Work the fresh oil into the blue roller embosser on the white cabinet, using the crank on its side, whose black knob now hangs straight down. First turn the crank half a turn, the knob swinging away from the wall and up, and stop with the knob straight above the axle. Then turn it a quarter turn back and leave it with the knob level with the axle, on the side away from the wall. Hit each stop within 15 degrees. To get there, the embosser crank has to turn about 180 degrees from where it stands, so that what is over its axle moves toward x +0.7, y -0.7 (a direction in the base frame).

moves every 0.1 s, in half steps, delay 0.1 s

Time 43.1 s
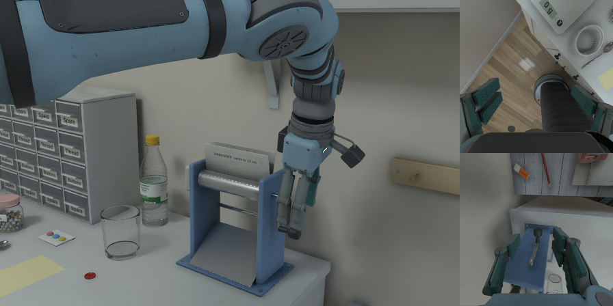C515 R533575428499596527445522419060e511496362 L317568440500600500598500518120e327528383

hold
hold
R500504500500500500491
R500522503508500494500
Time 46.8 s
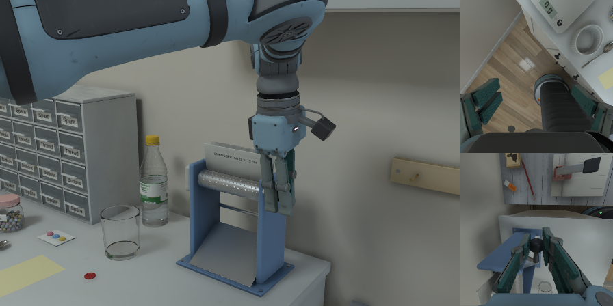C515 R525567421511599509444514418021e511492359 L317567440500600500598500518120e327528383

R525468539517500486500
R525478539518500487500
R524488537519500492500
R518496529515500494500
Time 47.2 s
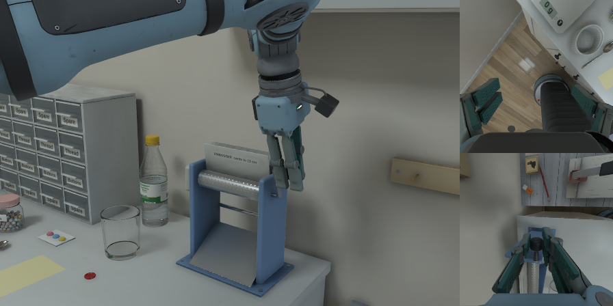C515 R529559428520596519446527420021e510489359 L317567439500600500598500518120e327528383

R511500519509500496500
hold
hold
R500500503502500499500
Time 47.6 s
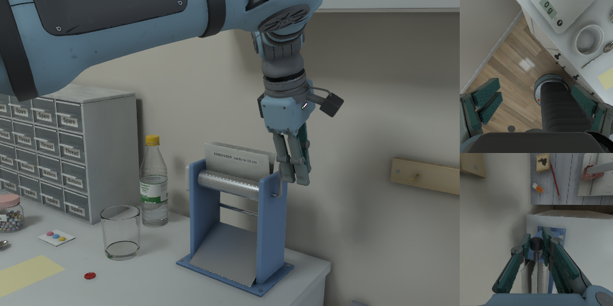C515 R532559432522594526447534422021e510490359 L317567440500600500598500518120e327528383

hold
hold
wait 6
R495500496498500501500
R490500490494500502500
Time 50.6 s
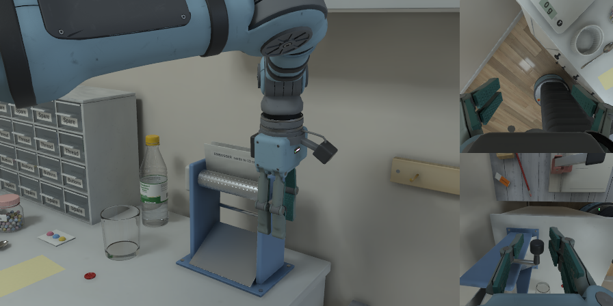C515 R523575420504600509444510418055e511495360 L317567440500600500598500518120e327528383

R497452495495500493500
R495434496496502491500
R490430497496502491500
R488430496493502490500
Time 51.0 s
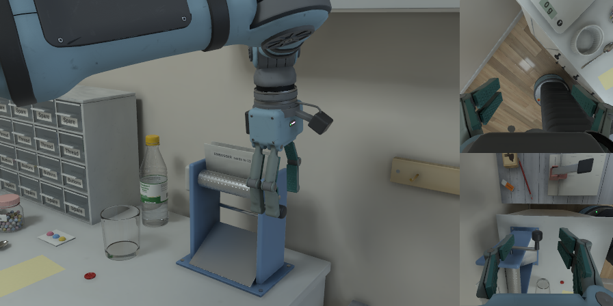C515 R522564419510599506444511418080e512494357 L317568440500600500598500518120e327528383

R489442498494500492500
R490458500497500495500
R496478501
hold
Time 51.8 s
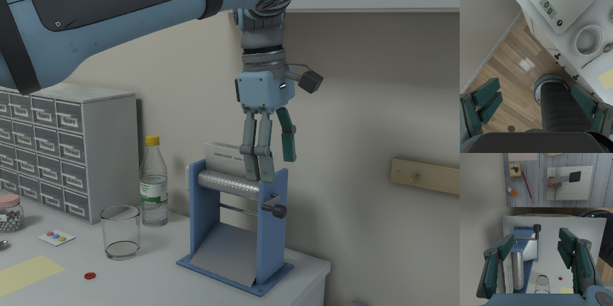C515 R520553419514599503444511418080e509485358 L317567440500600500598500518120e327528383

hold
R500500500
hold
hold
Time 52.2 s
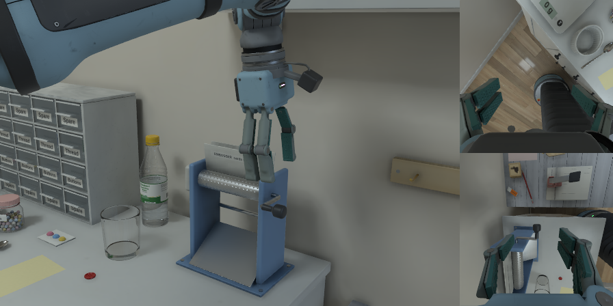C515 R520552419514599503444511418080e509485358 L317568440500600500598500518120e327528383

hold
hold
hold
hold
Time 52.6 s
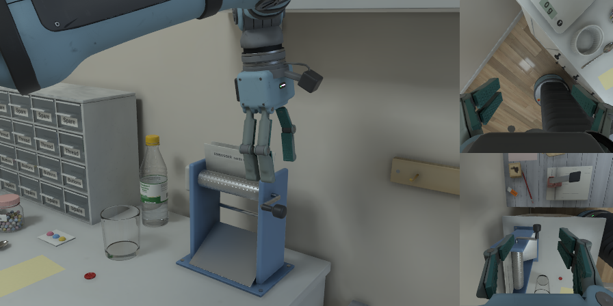C515 R520552419514599503444511418080e509485358 L317568440500600500598500518120e327528383

hold
hold
hold
hold
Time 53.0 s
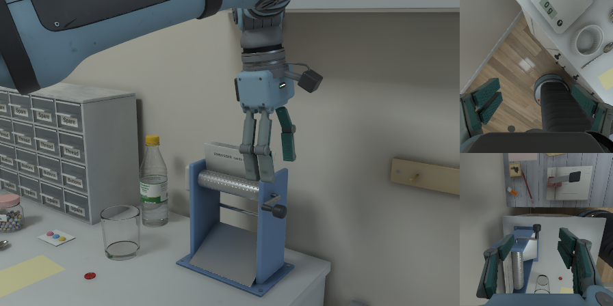C515 R520552419514599503444511418080e509485358 L317568440500600500598500518120e327528383

done
